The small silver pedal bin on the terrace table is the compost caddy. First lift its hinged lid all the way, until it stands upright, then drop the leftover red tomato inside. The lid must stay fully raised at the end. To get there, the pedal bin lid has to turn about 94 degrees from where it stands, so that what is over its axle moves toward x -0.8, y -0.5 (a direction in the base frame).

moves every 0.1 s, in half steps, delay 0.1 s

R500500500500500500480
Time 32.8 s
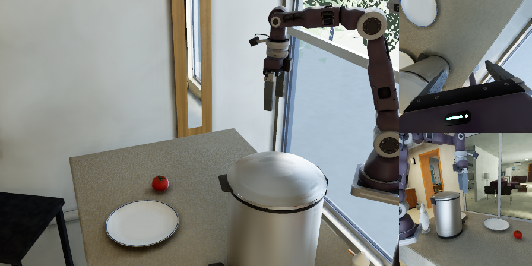C527 R554636560500600500543500590110e609568530

R493500488500498500500
R482500471500494503500
R468500446500488503500
R457500429501484504500
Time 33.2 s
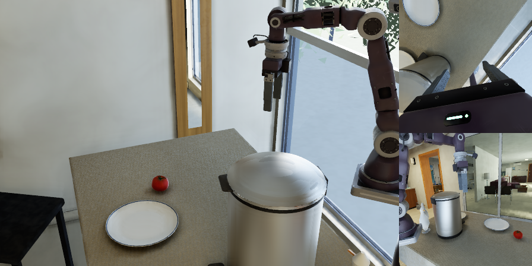C527 R552636557499600500541500591090e609568529

R449500413501480507500
R442500401501476507500
R440500395499476508500
R440500392499476508500
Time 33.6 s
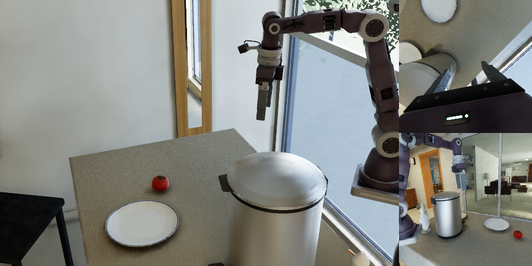C527 R543636540496600501527500596090e607568526

R440502392500476510500
R440502392500476510500
R440504389500476510500
R442506388500476510500
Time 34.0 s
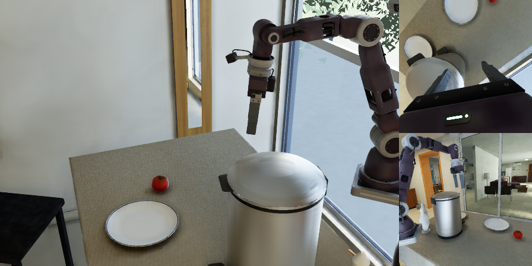C527 R531636519490600501512501599090e601570521

R444508387499476511500
R445510388499476511500
R444514391499478511500
R447520394500482510500
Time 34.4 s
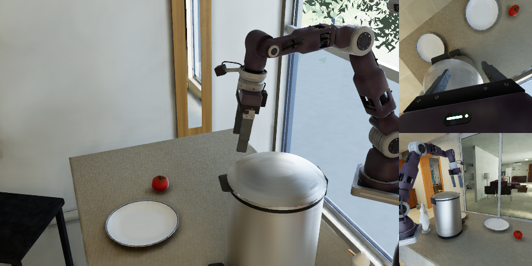C527 R521638497484599499496500600090e593574514

R452526408499486508500
R462530426499490506500
R470528450498494504500
R478524466
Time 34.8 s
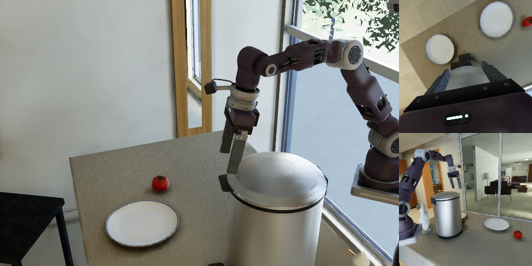C527 R513643480481598498488499599090e585580505

R488516481
hold
hold
hold
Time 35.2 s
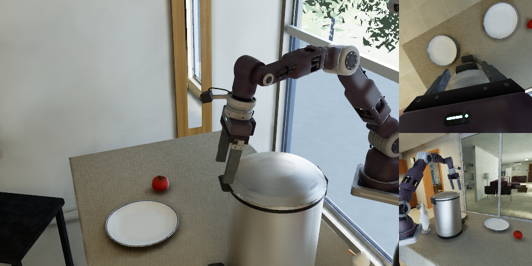C527 R511645477480598497487500599090e582583503

R496516501500500500496
R493532501
R493548501
R493550501
R496544501
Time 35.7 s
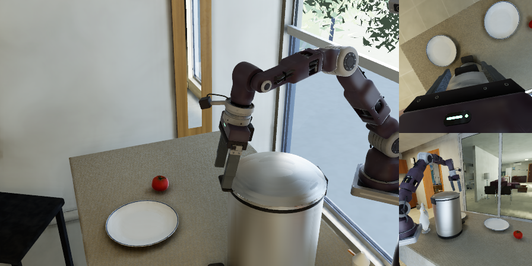C527 R510651477480598497487500599086e582584503

R496532501
hold
R500506500
hold
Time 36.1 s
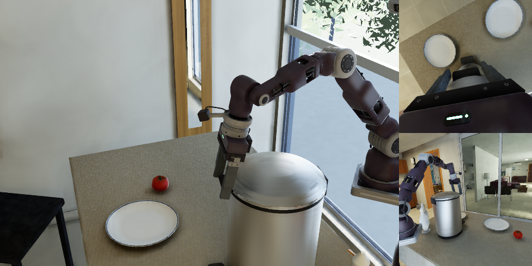C527 R509657477480598497487500599086e580585502

R500500500500500500485
hold
hold
hold
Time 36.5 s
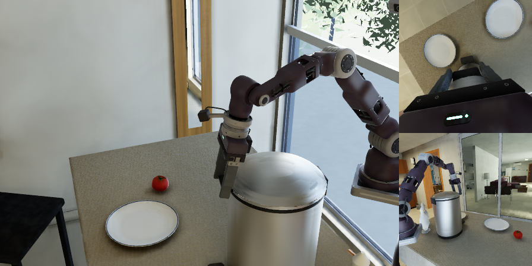C527 R509657477480598497487500599074e580585502

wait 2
R500486503501500504495
R501468502499500508500
R502444503498500514500
R507428502499500518500
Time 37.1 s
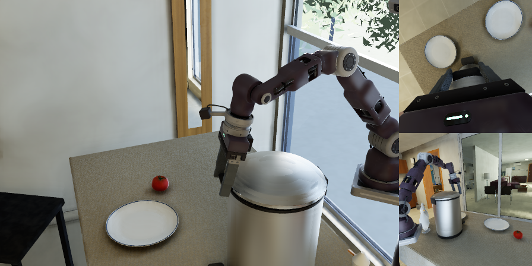C527 R509655477477597497487500599075e582583503

R515406503499500524500
R524392504497500528500
R535384506496500531500
R545384508496500531500
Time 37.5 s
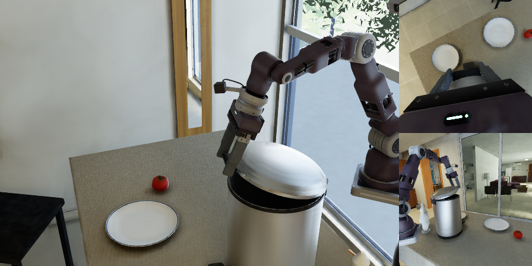C527 R512639477463593495487500599075e594575506

R555388508496500531500
R564394510496500531500
R574400510496500531500
R581408512496500531500
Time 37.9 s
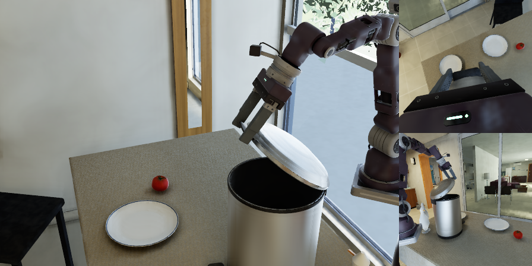C527 R522617478444582493488500599074e615567512

R591416512496500531500
R597426513496498531500e623502553
R602436513496498531500
R608446514496498531500
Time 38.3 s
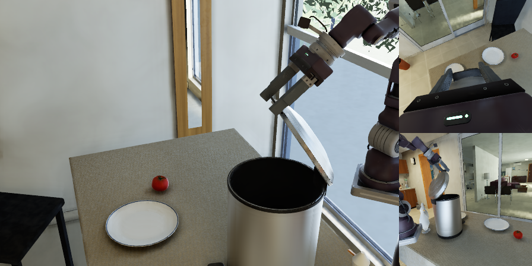C527 R539601480427568491488500599074e638565523

R614456515496500531500
R612466516497500528500
R604478515497500525500
R590486513499500521500
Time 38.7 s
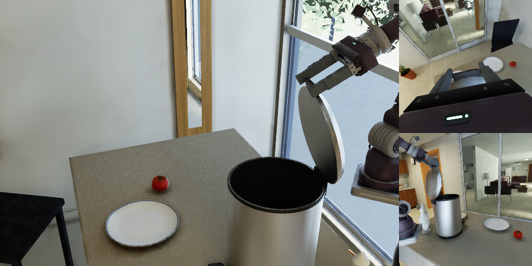C527 R560592483414551489488500599074e663571532

R569494509500502516500
R552498508499502511500
R535500506499500508500
R522500503499500506524
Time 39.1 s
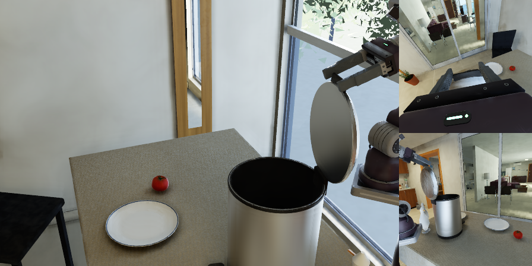C527 R574590485409539488487500599074e678579537

R510500503
R504500502
hold
hold
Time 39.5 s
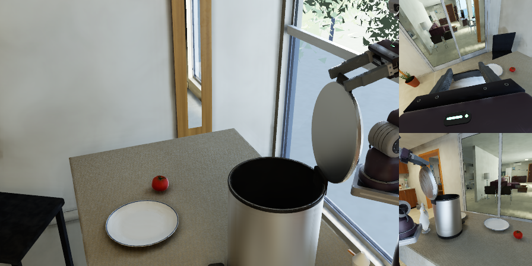C527 R577590486408537488487500599093e681582538

hold
hold
hold
R482488504500504497500
R463478511501506494500e464474490
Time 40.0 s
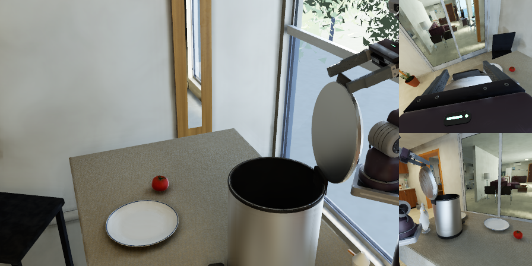C527 R577590486408537488487500599098e681582538

R439472523500510490500e446462487
R424476537499512488500e439462484
R413488551500514487500e438464480
R407502563502514486500e437468481
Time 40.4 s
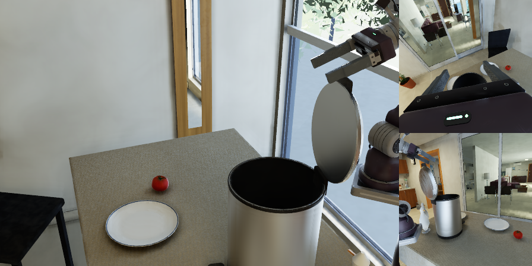C527 R565585491410544494494501600098e671575535

R406518572502514486500
R407530576502512486500
R412540579503512488500
R417546578501510489500
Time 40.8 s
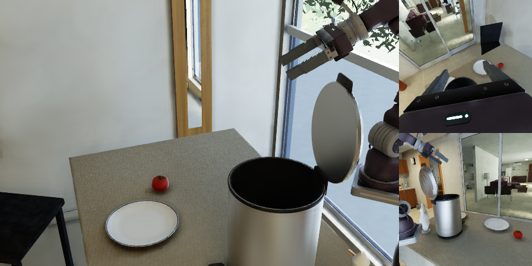C527 R547589504415553502502500600098e659569531

R421554578501510489500
R424560578501508489500
R430568576501508492500
R434572575501508492500
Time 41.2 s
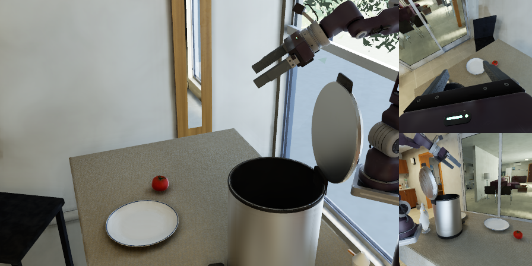C527 R531600518420560507508499600098e647566528

R437578572499508493500
R439580571499508493500
R443582570501508494500
R446584571502508496500
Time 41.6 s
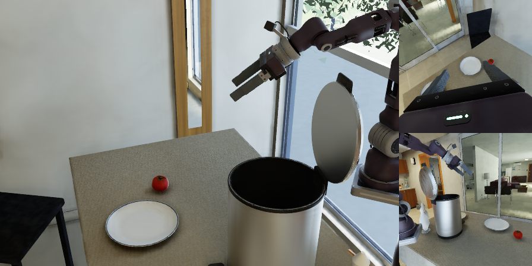C527 R517617534424565511513498599098e630564523

R447588572502506499500
R450588572500506500500
R454588574501508502500
R459588573501508502500
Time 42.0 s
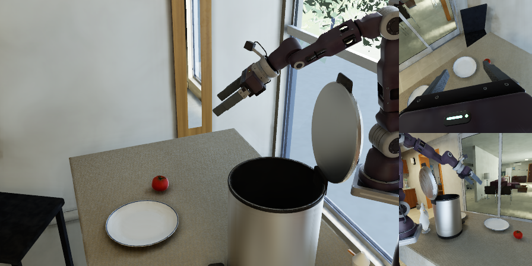C527 R509631545425565514516498599098e617566521

R460592572500506503500
R460592572498504504500
R463594570498504504500
R466596567497504505500
